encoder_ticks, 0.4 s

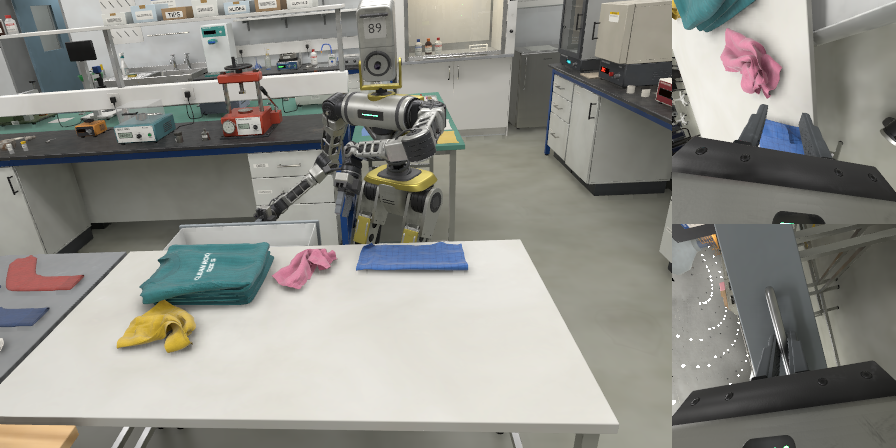R joints -14 24 16 63 -36 45 142, 408 -429 712, 97 21 -14, -13 -4 -99, 12. L joints 89 28 -107 128 47 -93 27, 404 94 920, 56 13 -82, -80 -18 -57, 45. Torso joints 418. Base. Camera 1481 1118 1571, -65 -63 -42, -67 74 -8
1887,2320,2233,2763,1638,2557,3666,12,3056,2370,835,3502,2578,995,2350,45,418,0,0,2048

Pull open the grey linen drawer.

1858,2330,2246,2778,1655,2561,3688,0,3056,2371,834,3505,2577,994,2353,45,418,0,0,2048
